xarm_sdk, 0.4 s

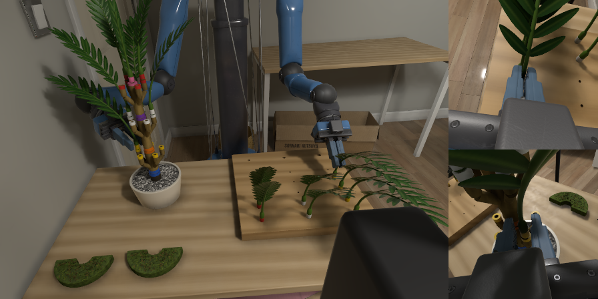R 606 -362 888, 68 66 -33, 69 -72 -1, 22. L 679 201 794, 81 -6 -58, -8 -100 0, 6. Base. Camera 1266 -165 1264, -84 6 -55, 11 99 -6
right.set_servo_cartesian([606.4, -361.7, 888.3, -179.1, -70.5, 43.1])
right.set_gripper_position(203)
left.set_servo_cartesian([679.3, 200.5, 794.1, -179.9, -54.5, -4.6])
left.set_gripper_position(58)
base.move(0.0, 0.0, 0.0)

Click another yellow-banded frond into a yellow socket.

right.set_servo_cartesian([606.2, -361.6, 887.8, -178.9, -70.1, 42.9])
left.set_servo_cartesian([677.5, 201.2, 795.6, -180.5, -55.5, -4.1])
left.set_gripper_position(4)
